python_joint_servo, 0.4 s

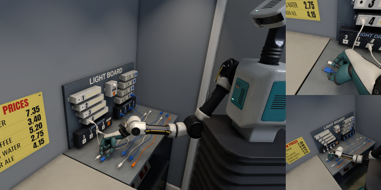R joints 22 -5 72 3 -45 41, 618 -149 31, 28 52 -81, 87 -50 -2, 13, tips 16 27 124, 15 67 125, 7 43 74, -10 40 66, -21 39 60. Torso joints 457. Base. Camera 512 654 701, -8 -92 -38, -100 6 6
arm.servo_j([0.379, -0.080, 1.249, 0.058, -0.786, 0.713])
arm.gripper.move(0.013)
arm.move_thumb(0.016, 0.027, 0.124)
arm.move_index(0.015, 0.067, 0.125)
arm.move_middle(0.007, 0.043, 0.074)
arm.move_ring(-0.010, 0.040, 0.066)
arm.move_little(-0.021, 0.039, 0.060)
torso.move(0.457)
base.move(0.000, 0.000, 0.000)

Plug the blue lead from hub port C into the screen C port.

arm.servo_j([0.403, -0.091, 1.143, 0.040, -0.704, 0.727])
arm.move_thumb(0.015, 0.027, 0.124)
arm.move_middle(0.007, 0.043, 0.073)
